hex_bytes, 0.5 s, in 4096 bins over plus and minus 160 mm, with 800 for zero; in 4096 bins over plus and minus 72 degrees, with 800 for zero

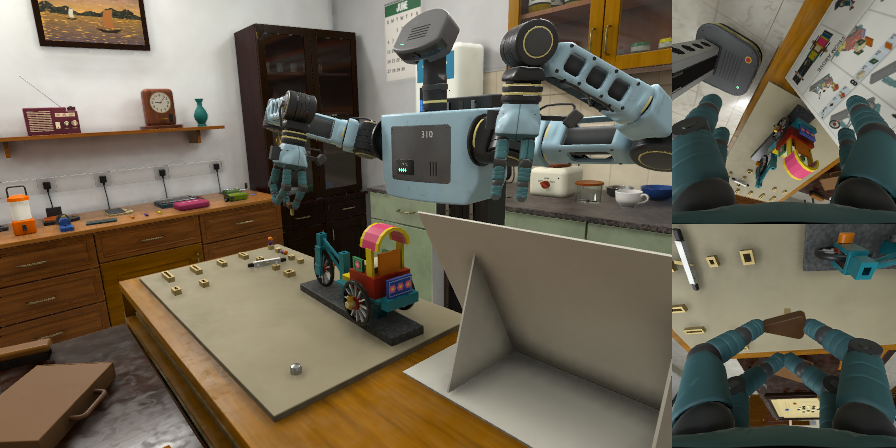R -133 177 1009, -23 97 -13, 52 1 -85, 33, tips 19 -25 130, 19 24 131, -19 5 128, -19 -6 128. L 286 122 723, -8 100 4, -38 1 -92, 112, tips 19 66 131, 19 -66 131, -19 -66 131, -19 66 131. Base. Camera 404, -1 23 97, 100 6 0

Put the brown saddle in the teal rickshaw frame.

900D588668027FB7F5D75800800800800800800800800800800800800804802801800800800000800800800800800800800800800800800800800800800
